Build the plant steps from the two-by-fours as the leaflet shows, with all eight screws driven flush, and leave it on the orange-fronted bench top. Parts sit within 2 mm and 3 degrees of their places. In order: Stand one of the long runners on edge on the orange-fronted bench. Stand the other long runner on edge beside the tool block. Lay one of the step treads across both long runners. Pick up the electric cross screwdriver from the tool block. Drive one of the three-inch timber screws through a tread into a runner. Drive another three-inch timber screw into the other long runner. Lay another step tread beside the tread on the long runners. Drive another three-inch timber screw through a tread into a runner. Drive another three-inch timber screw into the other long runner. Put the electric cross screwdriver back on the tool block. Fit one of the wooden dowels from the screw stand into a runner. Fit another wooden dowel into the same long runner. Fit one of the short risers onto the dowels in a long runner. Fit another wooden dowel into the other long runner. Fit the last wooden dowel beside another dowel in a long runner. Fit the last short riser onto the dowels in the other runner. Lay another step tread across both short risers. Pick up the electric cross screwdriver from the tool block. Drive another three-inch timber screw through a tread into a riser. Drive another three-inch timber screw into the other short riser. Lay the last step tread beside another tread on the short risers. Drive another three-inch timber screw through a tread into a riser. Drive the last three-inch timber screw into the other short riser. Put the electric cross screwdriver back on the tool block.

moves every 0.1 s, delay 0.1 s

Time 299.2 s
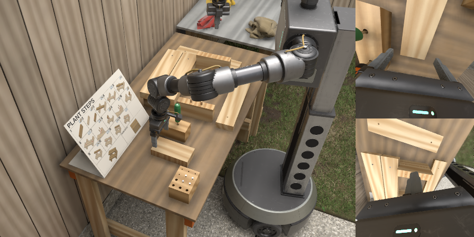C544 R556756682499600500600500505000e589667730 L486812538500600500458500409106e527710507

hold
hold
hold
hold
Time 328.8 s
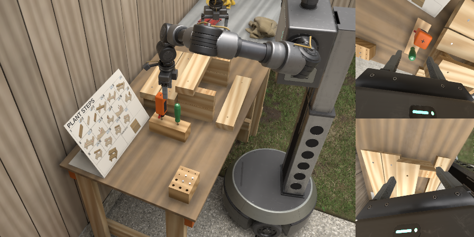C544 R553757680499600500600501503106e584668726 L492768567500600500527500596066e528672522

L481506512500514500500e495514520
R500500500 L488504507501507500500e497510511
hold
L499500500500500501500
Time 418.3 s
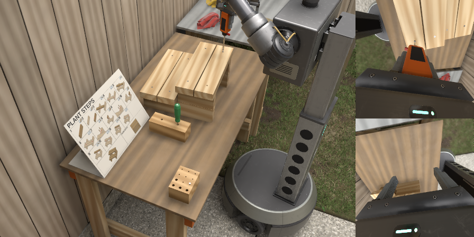C544 R599756711500600500594500465095e646665741 L565740660499600500430499571042e542650606

hold
L499517501
L499517501
hold
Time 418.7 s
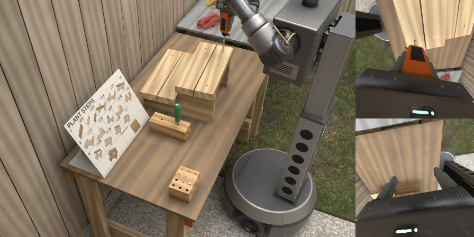C544 R598756711500600500594500465095e646665741 L565741660499600500429499571042e542650606

L499518500
hold
hold
L499517501
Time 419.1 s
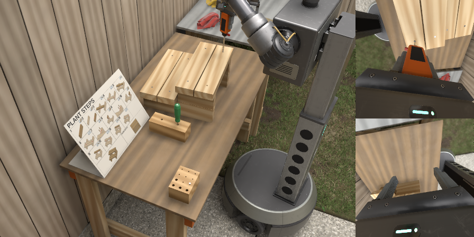C544 R599756711500600500594500465095e646665741 L565741660499600501429499571042e542651606

L499517501
L499518501
hold
hold
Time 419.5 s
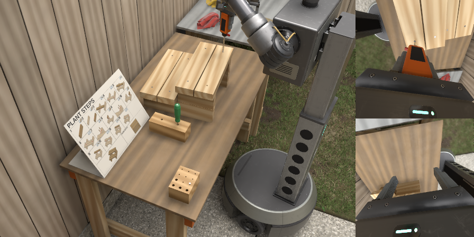C544 R599756711500600500594500465095e646665741 L565741660499600500429499571042e542651606

hold
hold
L499518500
hold
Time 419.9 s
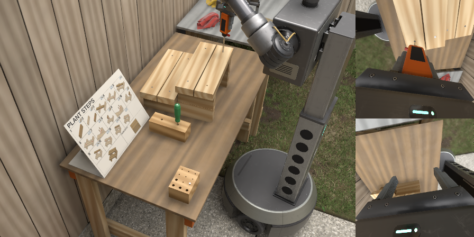C544 R598756711500600500594500465095e646665741 L565742660499600500429499571042e542651606

hold
hold
hold
L499516501
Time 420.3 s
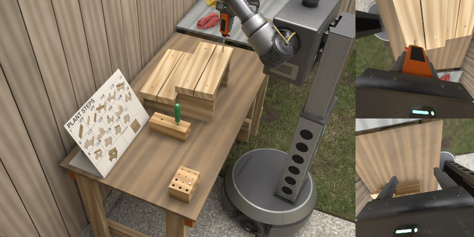C544 R599756711500600500594500465095e646665741 L565742660499600501429499571042e541651606

hold
L500517501
hold
L499517500
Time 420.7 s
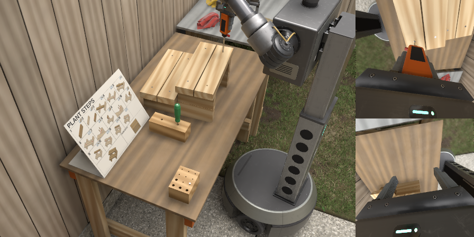C544 R598756711500600500594500465095e646665741 L565742660499600500429499570042e541651606

L499517500
hold
L499517501
hold
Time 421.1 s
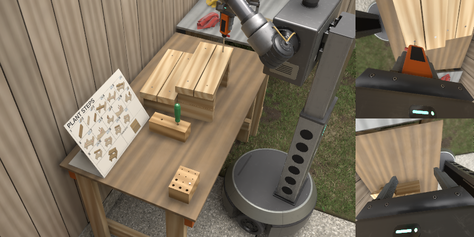C544 R598756711500600500594500465095e646665741 L565743660499600500429499570042e541652606

L500517501
L500517500
L499518500
hold
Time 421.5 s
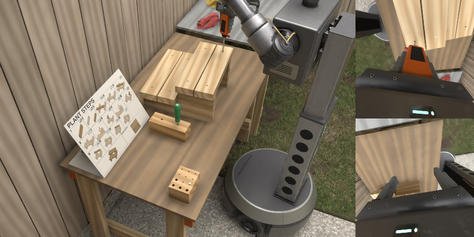C544 R599756711500600500594500465095e646665741 L565743660499600500429499570042e541652607

hold
hold
hold
L500518501
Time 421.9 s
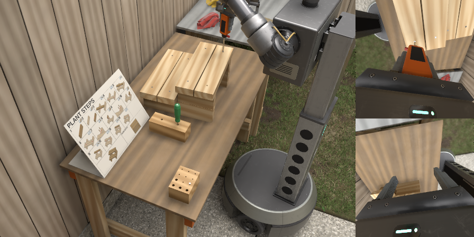C544 R598756711500600500594500465095e646665741 L565743660499600500429499570042e541652606

hold
hold
hold
hold
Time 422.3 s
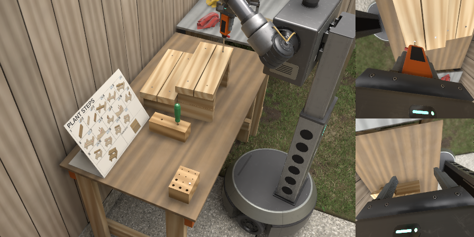C544 R599756711500600500594500465095e646665741 L565743660499600500429499570042e541652607

L499517500
L499518500
hold
hold
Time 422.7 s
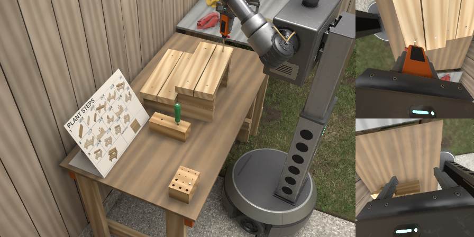C544 R599756711500600500594500465095e646665741 L565744660499600500429499570042e541652607

hold
hold
L499518501
hold
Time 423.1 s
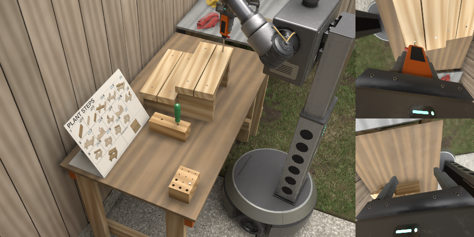C544 R598756711500600500594500465095e646665741 L565744660499600500429499570042e541653607

hold
hold
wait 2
L499518500
hold
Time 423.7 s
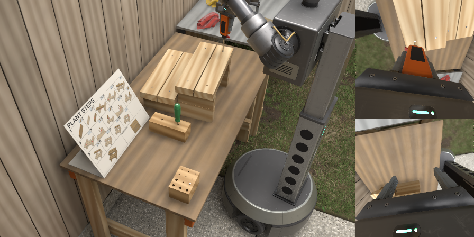C544 R599756711500600500594500465095e646665741 L565744660499600500428499570042e541653607

hold
hold
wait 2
L500504501
L500490501
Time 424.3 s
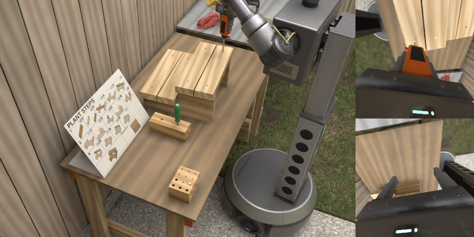C544 R599756711500600500594500465095e646665741 L565744660499600500428499570042e541653607

L499478501
L500472500
L502478498
hold
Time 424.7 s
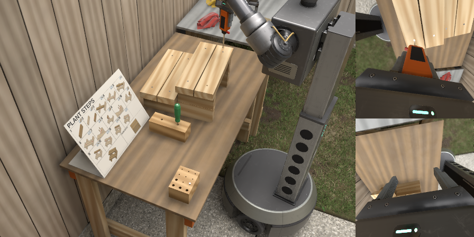C544 R598756711500600500594500465095e647665741 L564737661500600500431500573042e542649605

hold
hold
hold
hold
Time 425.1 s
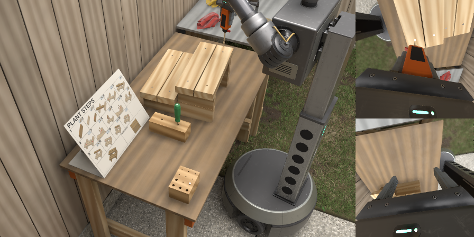C544 R598756711500600500594500465095e647665741 L565736660500600500431500573042e543648604

hold
L501499498
hold
hold
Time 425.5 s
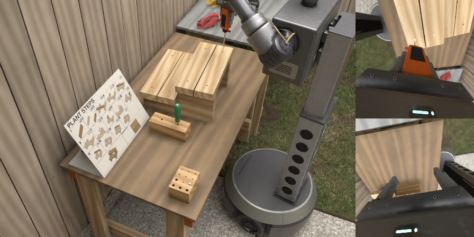C544 R598756711500600500594500465095e646665741 L565736660500600500431500573042e542648604

hold
hold
hold
B500500504
B500500515
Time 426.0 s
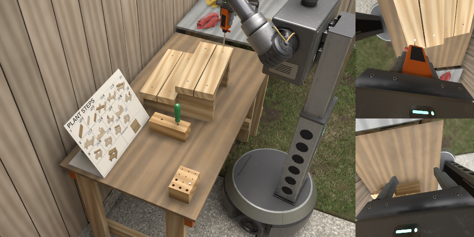C544 R598756711500600500594500465095e646665741 L565736660500600500431500573042e542648604

B500500532
R498500498 L498500498 B500500548
B500500560
B500500567
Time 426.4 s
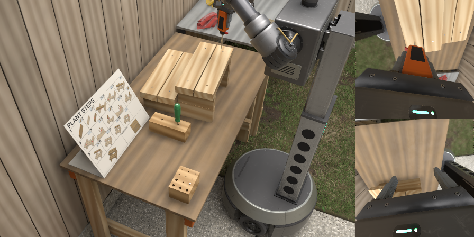C544 R589757707500600500596500473095e634665740 L560736654500600500425500567042e542648595

L499499498 B500500571
B500500568
R501500500 B500500561
B500500550
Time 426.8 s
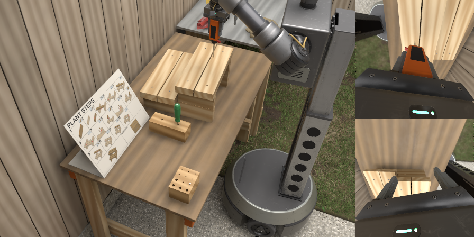C544 R566756692500600500600500493095e604665734 L548736634500600500414500550042e543648573

L502499501 B500500537
R501500501 B500500521
R502500502
hold
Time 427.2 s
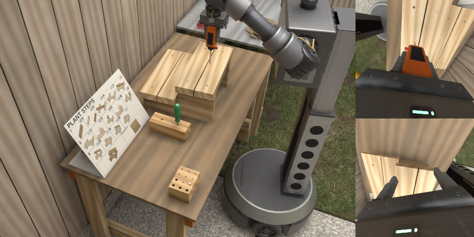C544 R555756682500600500600500505095e588665728 L544736622500600500408500540042e546648562

L501499502
hold
hold
hold
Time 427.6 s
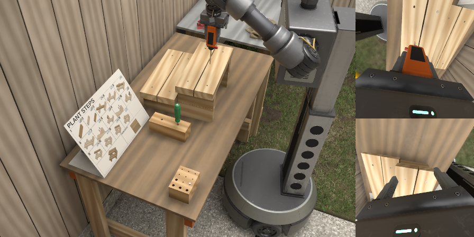C544 R555757683500600500600500505095e588665728 L545736623500600500408500540042e546648562

hold
hold
hold
L499484493
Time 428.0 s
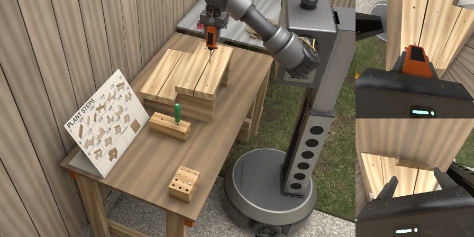C544 R555756682500600500600500505095e588665728 L545736622500600500408500540042e546648562

L497472482
L493475462
L491490443
L489506432e487500437
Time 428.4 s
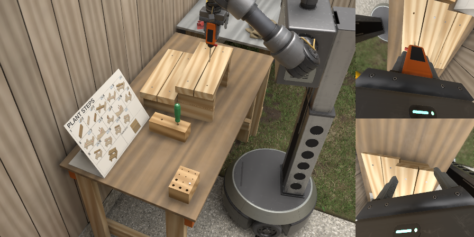C544 R555757683500600500600500505095e588665728 L543729616500600500408500540042e546643554

L487515429e488506436
L487520430e491510437
L488521431e494513437
L489520432e498514438
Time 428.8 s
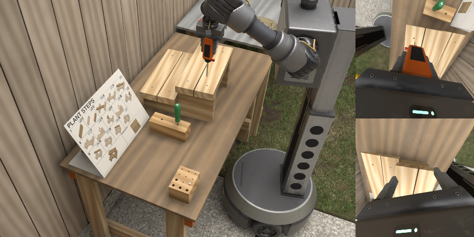C544 R555757682500600500600500505095e588665728 L538734590500600501408500540042e541645530

L489520431e502516438
L488520431e506519437
L488520431e510521439
L488520431e514522440
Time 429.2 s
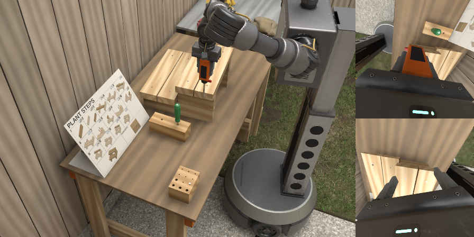C544 R555757682500600500600500505095e588665728 L533742563500600501408500540042e541652505

L488520432e518523441
L488519432e521525445
L488519432e524526449
L488519431e527526451
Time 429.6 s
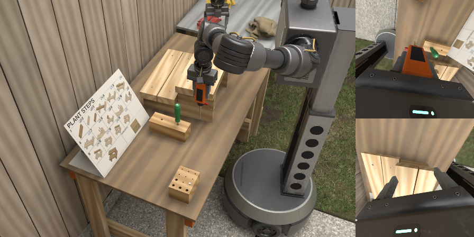C544 R555756682500600500600500505095e588665728 L528750537500600501408500540042e547661482

L488520431e529526456
L487519432e529525461
L487519432e528525466
L487518434e526523471
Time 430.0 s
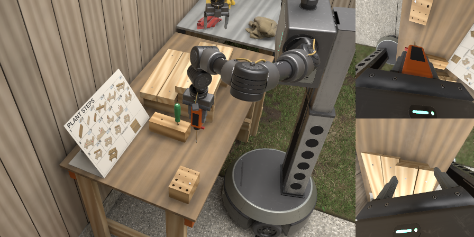C544 R555757682500600500600500505095e588665728 L524759510501600501408500540042e558672463

L488519436e522522477
L489519443e517519483
L491518453e512513489
L493519468
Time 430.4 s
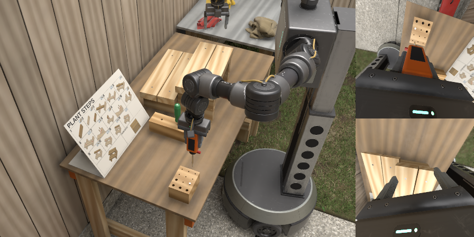C544 R555756682500600500600500505095e588665728 L519767486501600501408500540042e567681454

L495518482
L497512493
hold
hold
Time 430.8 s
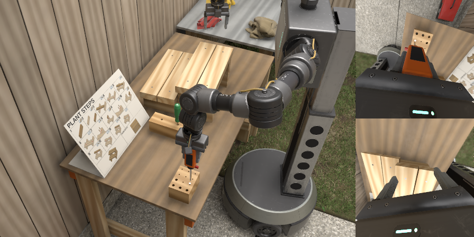C544 R555756682500600500600500505095e588665728 L517774477501600500408500540042e568684452

L500498501
hold
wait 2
L499498502
hold
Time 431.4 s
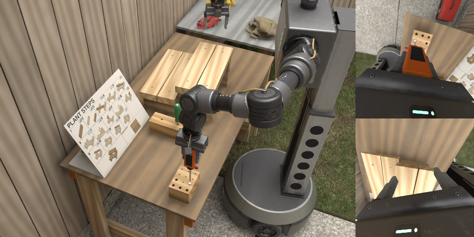C544 R555756682500600500600500505095e588665728 L517774477500600500408500540042e568684452

hold
hold
L501503500
L501508499
L501508499e500510498
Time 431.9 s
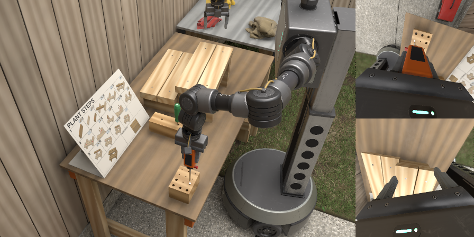C544 R555756682500600500600500505095e588665728 L517775477500600500408500540042e568684452

L501506499
L500503500
L500502500
L500502501
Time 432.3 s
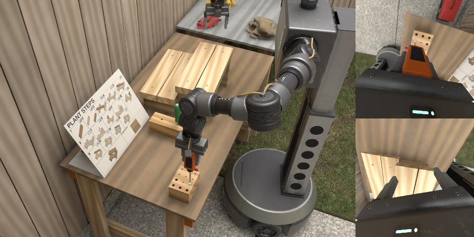C544 R555756682500600500600500505095e588665728 L517777477500600500408500540042e568687452

hold
hold
hold
hold
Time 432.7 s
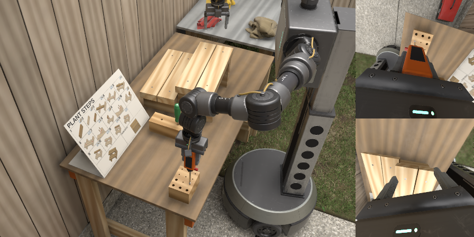C544 R555757682500600500600500505095e588665728 L517777477500600500408500540042e568687452

hold
hold
hold
hold
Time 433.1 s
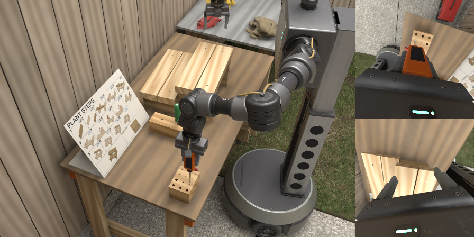C544 R555756682500600500600500505095e588665728 L517778477500600500408500540042e568687452

hold
hold
hold
hold
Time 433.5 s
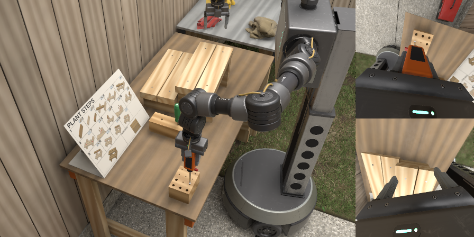C544 R555756682500600500600500505095e588665728 L517778477500600500408500540042e568687452

L500496500
L500492500
L500486500
L501484500
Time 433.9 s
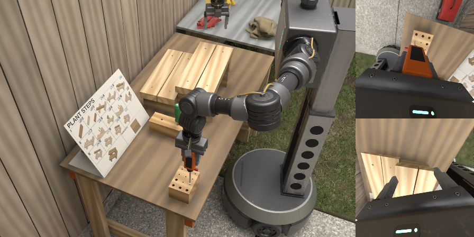C544 R555757682500600500600500505095e588665728 L517777477500600500408500540042e568687452

L501482501
L500482501
L500482501
L500481500
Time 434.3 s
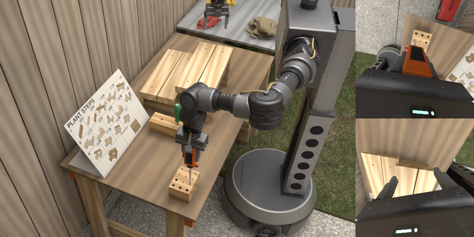C544 R555756682500600500600500505095e588665728 L517771477500600500408500540042e569685451

L500480500
L501479500
L501479501
L500479501e502487502
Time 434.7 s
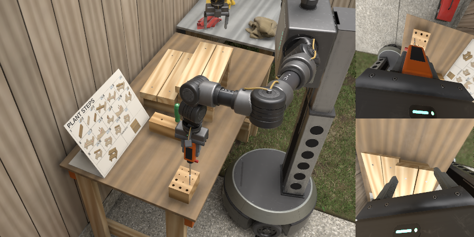C544 R555756682500600500600500505095e588665728 L517764477500600500408500540042e570683451

L500480500e502484503
L500482500e502484503
L501488500e501490502
hold
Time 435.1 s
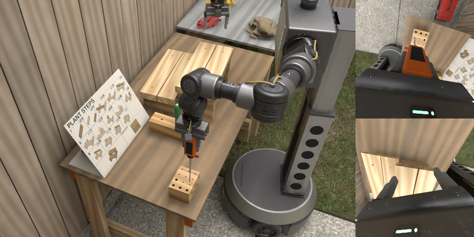C544 R555756682500600500600500505095e588665728 L517757477500600500408500540042e571678452

hold
hold
hold
hold
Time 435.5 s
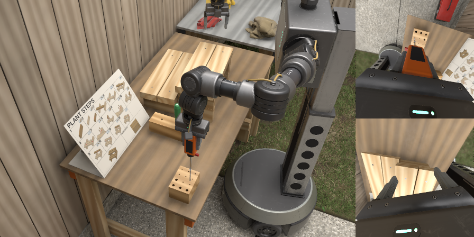C544 R555756682500600500600500505095e588665728 L517756477500600500408500540042e571677452

L502487507e501489503
L503475516e500479507
L506468535e496473512
L510470552e490474516
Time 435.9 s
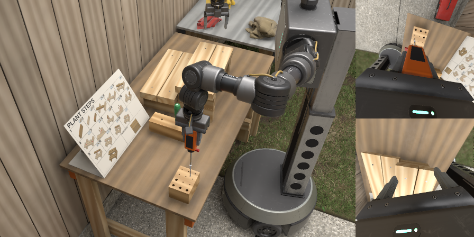C544 R555756682500600500600500505095e588665728 L518750480500600500408500540042e571674453

L512473564e485474521
L513475568e483472526
L513476569e483465533
L513476569e484461538
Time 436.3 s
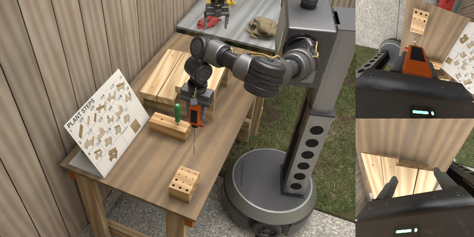C544 R555757682500600500600500505095e588665728 L522740504500600500408500540042e566663461

L514475569e483463541
L514475570e483468544
L513475570e483471547
L513476570e485473550
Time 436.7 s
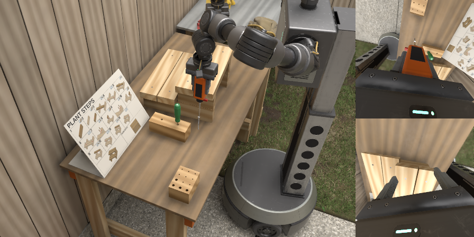C544 R555757682500600500600500505095e588665728 L527731530500600499408500540042e560649476

L513476570e487474552
L513477570e489476554
L513476570e492478555
L513476569e495480557
